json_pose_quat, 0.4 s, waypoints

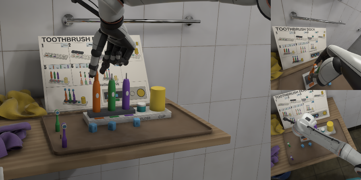R 690 151 982, 31 19 -93, 50 -87 -2, 23, tips 21 35 177, 21 98 178, 9 62 101, -14 58 92, -30 56 83. Camera -197 671 1190, 77 -58 -26, -60 -80 3
{"arm": {"position": [0.690, 0.151, 0.982], "rotation": [0.056, -0.950, -0.250, -0.176], "gripper": 0.023, "thumb": [0.021, 0.035, 0.177], "index": [0.021, 0.098, 0.178], "middle": [0.009, 0.062, 0.101], "ring": [-0.014, 0.058, 0.092], "little": [-0.030, 0.056, 0.083]}}

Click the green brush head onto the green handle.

{"arm": {"position": [0.680, 0.152, 1.022], "rotation": [0.064, -0.939, -0.278, -0.190], "index": [0.021, 0.097, 0.177], "middle": [0.009, 0.062, 0.105], "ring": [-0.014, 0.057, 0.094], "little": [-0.030, 0.056, 0.084]}}
